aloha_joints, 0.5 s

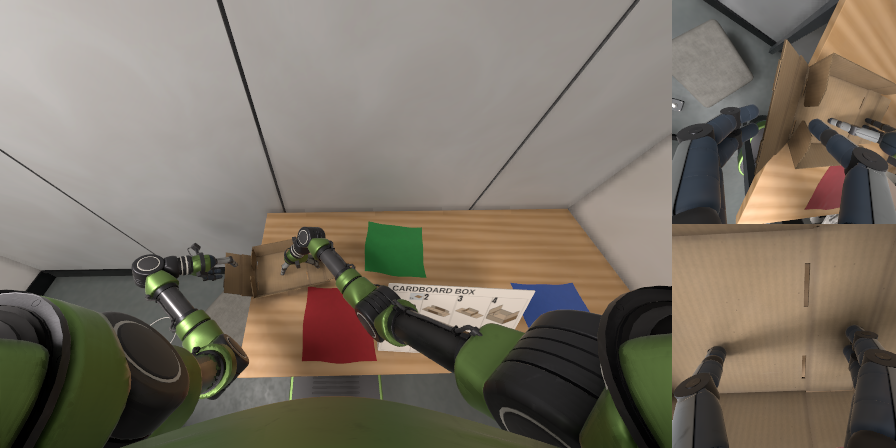R joints -36 24 58 39 -71 100, 483 150 16, 0 0 -100, 27 -96 1, 126, tips 0 -75 145, 12 74 146, -12 74 146. L joints 49 5 94 62 -111 80, 436 410 118, 26 -27 -93, 36 -87 35, 55, tips 0 36 146, 12 -35 146, -12 -36 147. Torso joints 693. Base. Camera 101 1 907, 56 0 -83, -1 -100 0
[0.849, 0.087, 1.640, 1.089, -1.944, 1.401, 0.44, 0.000, 0.036, 0.146, 0.012, -0.035, 0.146, -0.012, -0.036, 0.147, -0.623, 0.416, 1.007, 0.688, -1.231, 1.750, 1.00, 0.000, -0.075, 0.145, 0.012, 0.074, 0.146, -0.012, 0.074, 0.146, 0.693, 0.000, 0.000, 0.000]

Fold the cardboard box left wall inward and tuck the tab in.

[0.945, 0.159, 1.538, 1.111, -2.004, 1.350, 0.43, 0.000, 0.037, 0.146, 0.012, -0.035, 0.146, -0.012, -0.035, 0.147, -0.624, 0.420, 0.963, 0.693, -1.209, 1.732, 0.93, 0.000, -0.069, 0.148, 0.012, 0.068, 0.149, -0.012, 0.068, 0.149, 0.692, 0.000, 0.000, 0.000]
